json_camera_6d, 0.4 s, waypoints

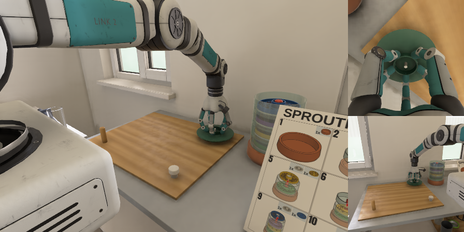R 173 54 888, 6 93 36, -74 -21 64, 52, tips 0 -34 146, 31 -11 146, 20 27 146, -20 27 146, -33 -11 146. Base. Camera 434, -6 -93 -36
{"arm": {"position": [0.173, 0.054, 0.888], "rotation": [-0.674, 0.306, -0.672, -0.736, -0.206, 0.645], "gripper": 0.052, "thumb": [0.000, -0.034, 0.146], "index": [0.031, -0.011, 0.146], "middle": [0.020, 0.027, 0.146], "ring": [-0.020, 0.027, 0.146], "little": [-0.033, -0.011, 0.146]}, "base": [0.000, 0.000, 0.000]}

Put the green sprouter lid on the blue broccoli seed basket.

{"arm": {"position": [0.170, -0.029, 0.847], "rotation": [-0.674, 0.306, -0.672, -0.737, -0.205, 0.644], "gripper": 0.037, "thumb": [0.000, -0.024, 0.142], "index": [0.016, -0.005, 0.141], "middle": [0.011, 0.014, 0.140], "ring": [-0.011, 0.015, 0.141], "little": [-0.018, -0.006, 0.141]}, "base": [0.000, 0.000, 0.000]}
